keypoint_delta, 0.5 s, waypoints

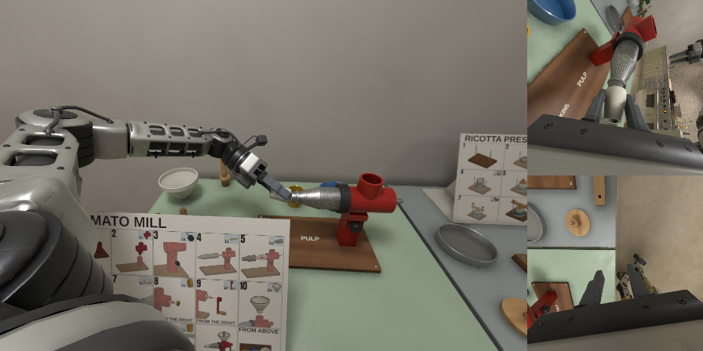R 464 258 64, 0 100 0, 18 0 -98, 41. L 48 330 407, 78 49 -39, 8 -70 -71, 34. Base. Head 41 34. Camera 501, 0 56 83, 100 0 0

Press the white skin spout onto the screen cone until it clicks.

R500500500 L506500500496513507496499493 B500500500
